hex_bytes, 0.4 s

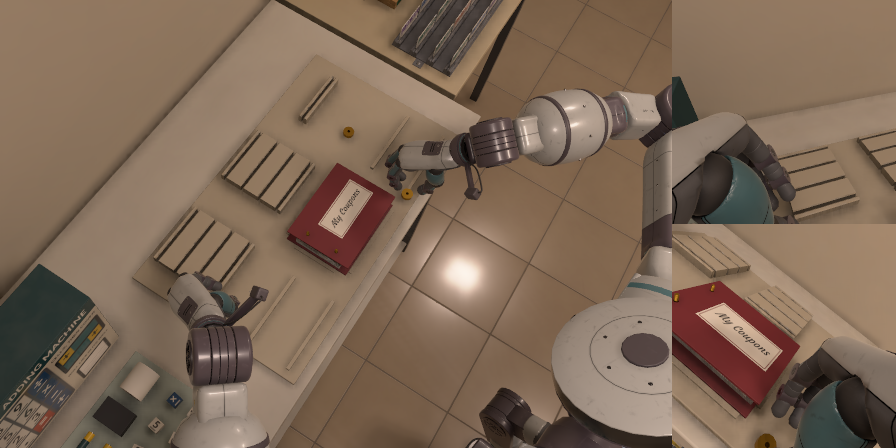R 279 1320 700, 0 100 0, -93 0 38, 31, tips 22 32 153, 34 83 154, 9 83 154. L -100 1179 388, 31 89 34, 85 -9 -52, 17, tips 21 -39 153, 30 -76 155, 6 -76 155. Base. Camera 1386, 8 91 41, 100 -9 0

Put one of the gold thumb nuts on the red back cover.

8018018C78008017E3B6C7FF7BF80F8068318027FD834803800800800800800800DC9800800800800800800800800800800800800
